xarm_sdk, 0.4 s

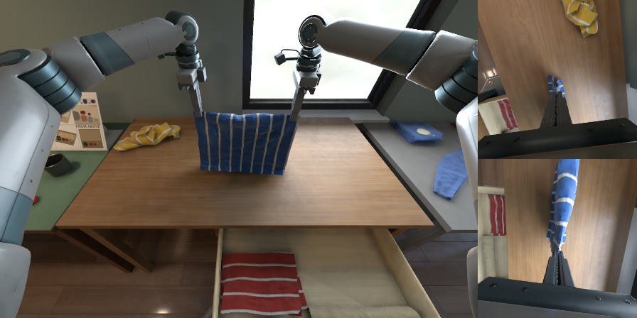R 704 -197 1079, 4 0 -100, 100 -8 4, 2. L 729 150 1079, 3 -1 -100, 100 -8 3, 3. Base. Head 0 45. Camera 139 0 1432, 70 0 -71, 0 -100 0
right.set_servo_cartesian([703.8, -197.4, 1078.7, 178.0, -0.2, 85.3])
right.set_gripper_position(16)
left.set_servo_cartesian([729.1, 150.4, 1078.5, 178.0, 0.3, 85.3])
left.set_gripper_position(17)
base.move(0.0, 0.0, 0.0)
head.move(0.1, 45.1)

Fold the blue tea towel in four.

right.set_servo_cartesian([694.8, -207.4, 1121.3, 176.9, 0.0, 83.2])
right.set_gripper_position(0)
left.set_servo_cartesian([737.1, 137.3, 1121.2, 176.8, 0.2, 83.3])
left.set_gripper_position(0)
base.move(0.0, 0.1, 0.0)
head.move(0.1, 44.9)
